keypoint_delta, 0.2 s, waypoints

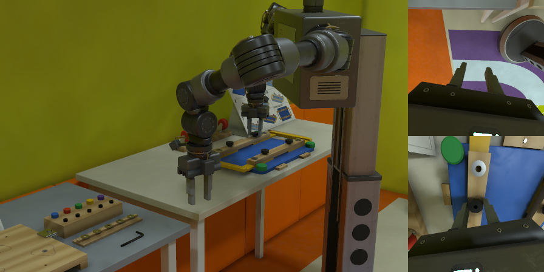R 215 668 2380, 0 100 0, 93 0 -37, 34. L -14 584 1441, 0 100 0, 78 0 62, 43. Base. Camera 727, 0 28 96, 100 0 0

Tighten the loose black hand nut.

R500500500525500515475500485 L500500500 B500500500
